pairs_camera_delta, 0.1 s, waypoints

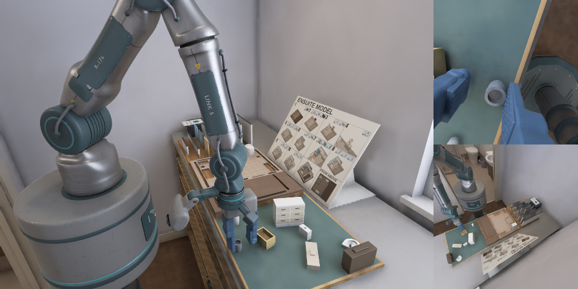R 44 260 690, 7 91 41, -95 18 -25, 40. Base. Camera 562, -7 -91 -41

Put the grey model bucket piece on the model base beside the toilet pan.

position x=+1 y=+4 z=+2 rotation rx=+0.6 ry=-0.3 rz=-0.6
